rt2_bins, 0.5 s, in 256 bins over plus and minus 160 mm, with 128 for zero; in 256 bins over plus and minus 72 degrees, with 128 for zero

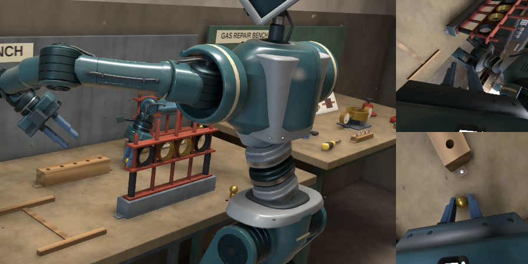R 596 -59 30, 9 33 -94, 96 -26 0, 27. L 387 339 238, -52 -58 -62, -39 -49 78, 26. Base. Camera -728 1134 700, 62 -73 -29, -73 -67 12

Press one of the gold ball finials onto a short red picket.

0 123 133 156 128 128 128 255 128 128 128 128 128 128 194 128 128 128
